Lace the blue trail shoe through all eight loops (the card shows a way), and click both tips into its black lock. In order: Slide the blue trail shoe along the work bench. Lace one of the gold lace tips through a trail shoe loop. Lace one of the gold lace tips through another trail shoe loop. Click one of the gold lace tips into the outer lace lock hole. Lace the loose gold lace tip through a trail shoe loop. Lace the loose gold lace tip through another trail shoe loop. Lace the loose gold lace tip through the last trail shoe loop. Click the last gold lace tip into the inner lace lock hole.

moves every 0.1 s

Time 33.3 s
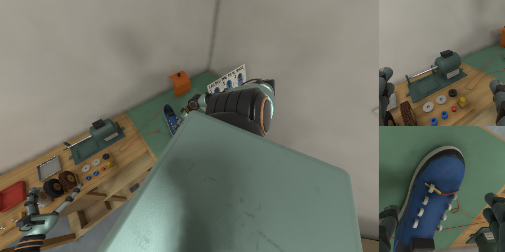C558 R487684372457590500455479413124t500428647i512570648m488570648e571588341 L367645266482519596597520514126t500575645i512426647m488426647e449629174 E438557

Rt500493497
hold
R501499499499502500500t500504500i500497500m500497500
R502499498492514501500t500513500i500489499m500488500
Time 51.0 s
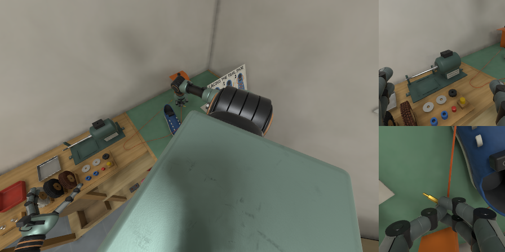C558 R488674412503596527400505492000t500498643i512503645m488502645e545604344 L367645266481519596597520515126t500575645i512426647m488426647e449629174 E438557

R481451531512537511500
R484449529513537512500
R486446529514538514500
R489445527514538515500
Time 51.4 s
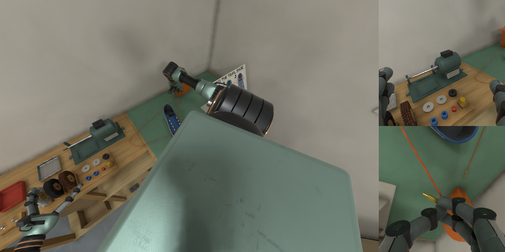C558 R481654425505591542411486542000t500498643i512503645m488502645e538601348 L367646266481519596597520515126t500575645i512426647m488426647e449629173 E438557

R491444525513538517500
R493443523513537518500
R495442522514537520500
R498442519515537521500
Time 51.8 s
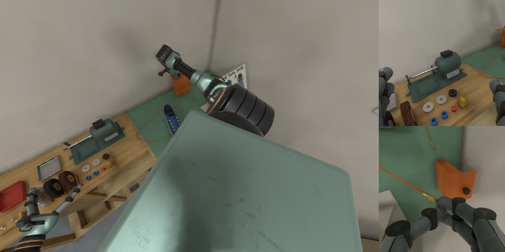C558 R478631436509584554450457575000t500498643i512503645m488502645e532596353 L367645266481519596597520515126t500575645i512426647m488426647e449629173 E438557

R501440518515537522500
R503439516515537524500
R505440513515536525500
R508440511516536526500
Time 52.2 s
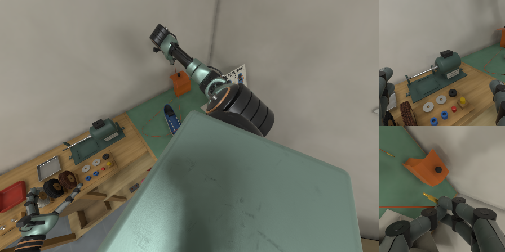C558 R479607443514575565509434574000t500498643i512503645m488502645e528590357 L367645266481519596597520515126t500575645i512426647m488426647e449629173 E438557

R510440509516537527500
R513440507517536529500
R513446504516532527500
R510464502511521518500
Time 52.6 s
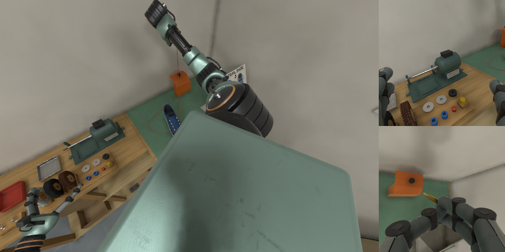C558 R484583447521566572566436539000t500498643i512503645m488502645e524584360 L367646266482519596597520514126t500575645i512426647m488426647e449629173 E438557

R504486499
hold
hold
hold
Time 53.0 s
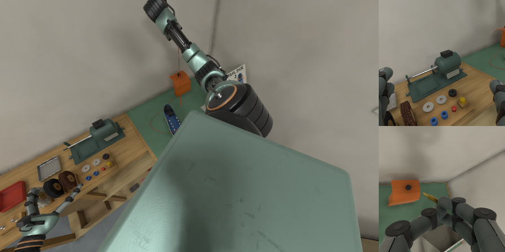C558 R485580448522564573572439532000t500498643i512503645m488502645e523583360 L367645266482519596597520514126t500575645i512426647m488426647e449629173 E438557

R501499498500500500500
hold
R502499497
hold
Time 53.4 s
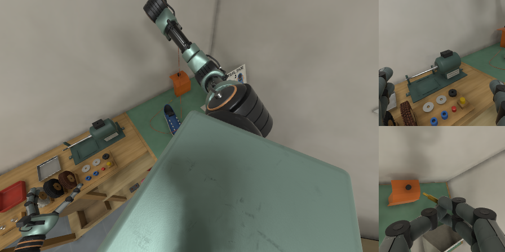C558 R485580448522565573572439532000t500498643i512503645m488502645e524583360 L367645266482519596597520514126t500575645i512426647m488426647e449629173 E438557

hold
hold
hold
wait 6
R505524486502501490500
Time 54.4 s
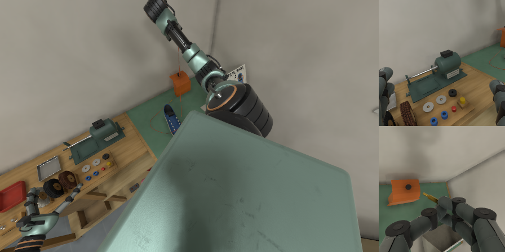C558 R485580447523564573572438532000t500498643i512503645m488502645e524583360 L367645266482519596597520514126t500575645i512426647m488426647e449629173 E438557

R510550474504502480500
R514565467504501476500
R518564465503501478500
R522562464501500480500
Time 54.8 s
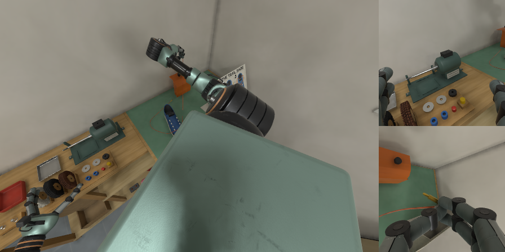C558 R491606434542550575549417528000t500498643i512503645m488502645e531597352 L367645266482519596597520514126t500575645i512426647m488426647e449629173 E438557

R524561463499500482500
R526556464497499484500
R526553465496499486500
R527549466495500488500
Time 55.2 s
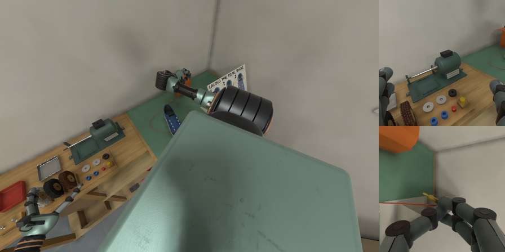C558 R501629420551543574529410532000t500498643i512503645m488502645e541608341 L367645266482519596597520514126t500575645i512426647m488426647e449629173 E438557

R527548466494500489500
R525542468494500491500
R523537470494500493500
R519532472493501494500
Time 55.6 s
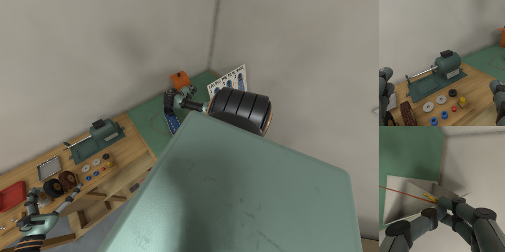C558 R511647408556542571518410540000t500498643i512503645m488502645e548614331 L367645266482519596597520514126t500575645i512426647m488426647e449629174 E438557

R514528475493501496500
R508524478494501498500
R504522481494502500500
R503529481490503501500
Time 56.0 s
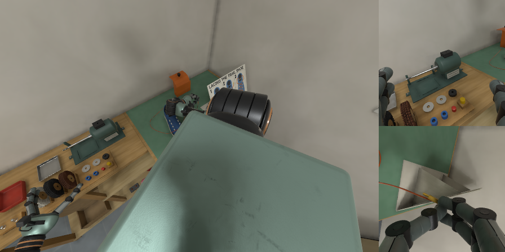C558 R514658399559547565516414548000t500498643i512503645m488502645e550617325 L367646266482519596597520514126t500575645i512426647m488426647e449629174 E438557

R505540480485505502500
R509552476479507503500
R511559472475508503500
R511558467474509503500
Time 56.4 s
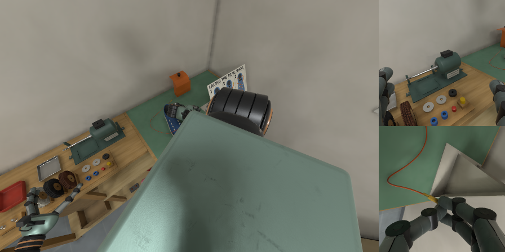C558 R518680388562566542525432569000t500498643i512503645m488502645e547620322 L367645266482519596597520515126t500575645i512426647m488426647e449629174 E438557

R509553464476509504500
R504541465480507504500
R497528470485503504500
R481508480492496506500
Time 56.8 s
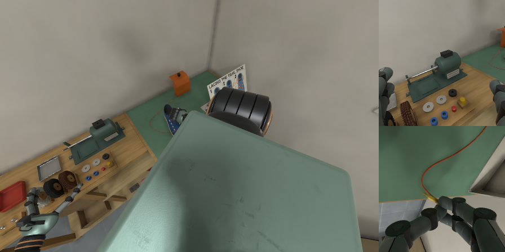C558 R518696375561577519533453582000t500498643i512503645m488502645e542623320 L367645266482519596597520514126t500575645i512426647m488426647e449629174 E438557

R466490489499490509500
R456476494504487512500
R452471493506487513500
R456475493506490513500
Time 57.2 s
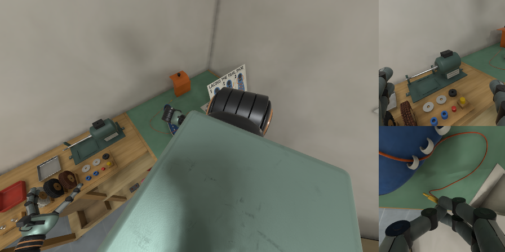C558 R499687373543584533526454585000t500498643i512503645m488502645e543624316 L367646266482519596597520514126t500575645i512426647m488426647e449629174 E438557

R462485493505494513500
R462493496505498516500
R461497497506499517500
R474498498504500512500
